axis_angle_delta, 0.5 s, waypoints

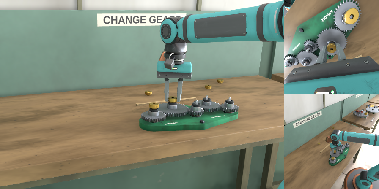R 478 50 76, 0 0 -100, 56 83 0, 29. Base. Camera -344 660 408, 82 -49 -30, -51 -86 2

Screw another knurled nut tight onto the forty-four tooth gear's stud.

position: 0.0 0.0 0.0; rotation: -0.01 0.00 -1.00 66.6; gripper: 0.0
base: 0.0 0.0 0.0
